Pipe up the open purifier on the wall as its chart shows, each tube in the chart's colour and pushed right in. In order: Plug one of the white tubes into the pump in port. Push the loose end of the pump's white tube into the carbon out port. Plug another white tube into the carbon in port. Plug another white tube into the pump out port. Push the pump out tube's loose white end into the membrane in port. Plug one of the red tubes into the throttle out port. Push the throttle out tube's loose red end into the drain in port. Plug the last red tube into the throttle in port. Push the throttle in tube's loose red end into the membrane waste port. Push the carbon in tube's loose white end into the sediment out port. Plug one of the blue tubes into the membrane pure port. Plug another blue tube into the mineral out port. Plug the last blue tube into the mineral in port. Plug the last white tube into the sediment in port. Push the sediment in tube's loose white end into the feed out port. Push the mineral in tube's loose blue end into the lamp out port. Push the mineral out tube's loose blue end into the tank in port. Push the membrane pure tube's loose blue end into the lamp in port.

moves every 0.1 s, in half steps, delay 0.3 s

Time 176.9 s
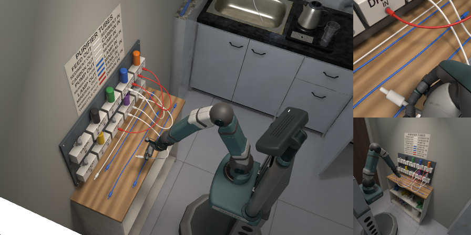C553 R481895476449572452500555583000t518537607i519552608m506545562e562773461

R424526542491524505500
R436516535495514504500
R447508529498506501500
R455504523
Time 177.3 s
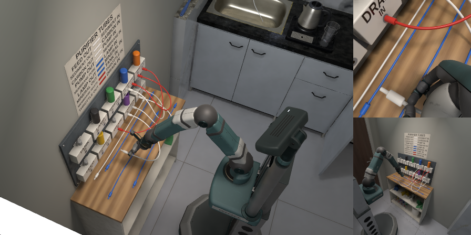C553 R460901485434564460519565574000t518537607i519552608m506545562e547783465

R473502514
hold
hold
hold
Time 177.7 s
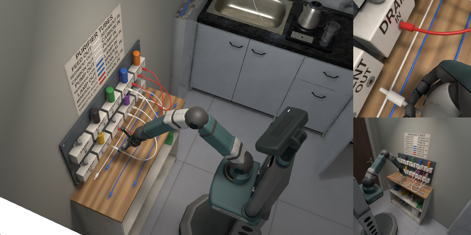C553 R447903491431562463523567571000t518537607i519552608m506545562e540791468

hold
hold
R497500502
R494502505
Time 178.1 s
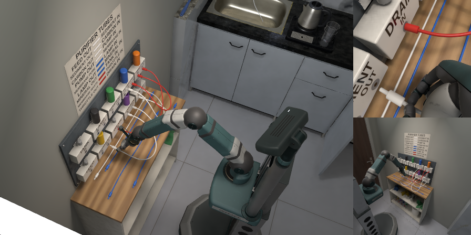C553 R446903491431562463523567571000t518537607i519552608m506545562e539792469

R493504508
R493504508
R491502507
R489500506
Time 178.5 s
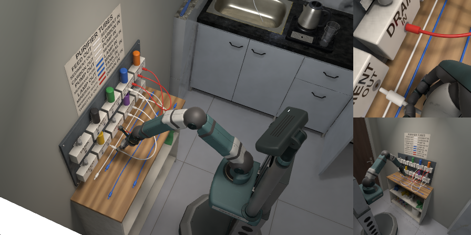C553 R445903492431562463523567571000t518537607i519552608m506545562e539792469

R492498506
R496496508
R496496508
R492498506500500500500
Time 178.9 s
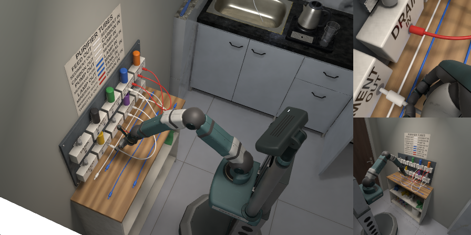C553 R443904493431562463523567571000t518537607i519552608m506545562e538794470

hold
hold
Rt502515491i503486491
R492498503t502517489i503485489
